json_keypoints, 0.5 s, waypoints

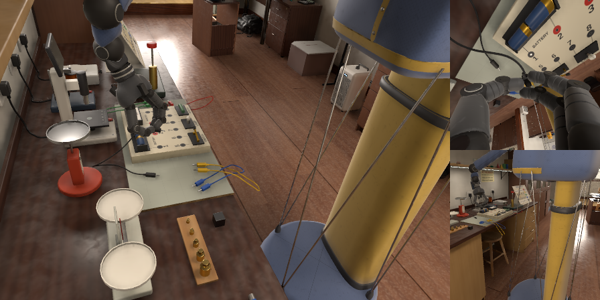R 699 -109 886, -40 11 -91, -65 -74 19, 0, tips 0 -13 159, 15 14 162, -15 1 156. Base. Camera 734 730 1431, -24 -77 -59, -97 24 9
{"arm": {"points": [747.1, -123.0, 995.4, 705.8, -101.9, 884.2, 692.8, -116.7, 888.0], "thumb": [0.0, -13.1, 158.9], "index": [15.2, 13.7, 161.6], "middle": [-15.2, 0.9, 155.8]}, "base": [0.0, 0.0, 0.000]}

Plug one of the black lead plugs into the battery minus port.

{"arm": {"points": [677.1, -143.7, 996.1, 692.2, -138.5, 876.8, 680.1, -154.4, 876.2], "thumb": [0.0, 0.7, 149.4], "index": [15.2, -5.3, 150.2], "middle": [-15.2, -2.9, 153.2]}, "base": [0.0, 0.0, -0.001]}
